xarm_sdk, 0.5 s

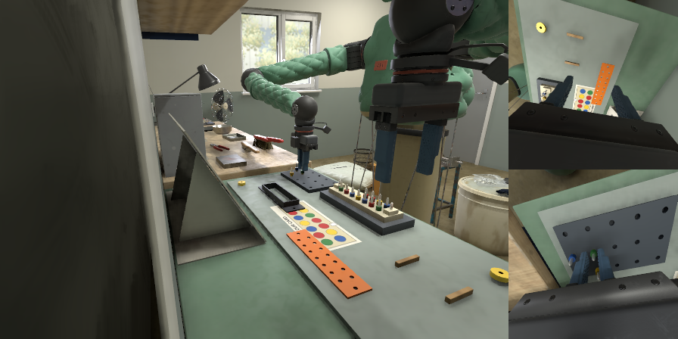R 660 18 910, 0 0 -100, 20 98 0, 18. L 920 514 1072, 0 0 -100, 98 -20 0, 72. Base. Camera 1299 707 1193, -50 -81 -30, -84 54 -3
right.set_servo_cartesian([659.6, 18.1, 910.4, -179.8, 0.1, 168.4])
right.set_gripper_position(138)
left.set_servo_cartesian([919.7, 513.9, 1072.1, -180.0, 0.1, 78.4])
left.set_gripper_position(555)
base.move(0.0, 0.0, 0.0)

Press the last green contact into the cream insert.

right.set_servo_cartesian([661.1, 18.7, 910.1, -179.9, 0.1, 168.4])
right.set_gripper_position(0)
left.set_servo_cartesian([920.0, 513.8, 1071.8, -179.9, 0.2, 78.4])
